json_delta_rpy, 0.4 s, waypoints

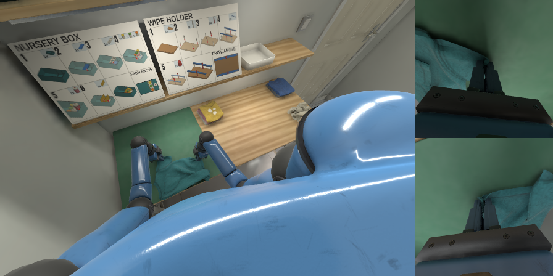R 411 -106 17, -2 27 -96, -100 7 4, 9. L 507 112 16, -7 -20 -98, 98 -17 -4, 8. Base. Camera 89 -27 856, 45 -20 -87, -41 -91 0

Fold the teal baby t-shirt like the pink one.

{"right": {"position": {"x": -5.9, "y": 1.0, "z": -2.1}, "rotation": {"roll": -0.1, "pitch": 0.0, "yaw": 0.0}, "grip": 0.06}, "left": {"position": {"x": -5.2, "y": 1.0, "z": -2.5}, "rotation": {"roll": -0.1, "pitch": -0.1, "yaw": 0.0}, "grip": 0.06}, "base": {"forward": 0.1, "left": 0.0, "turn_left": 0.0}}
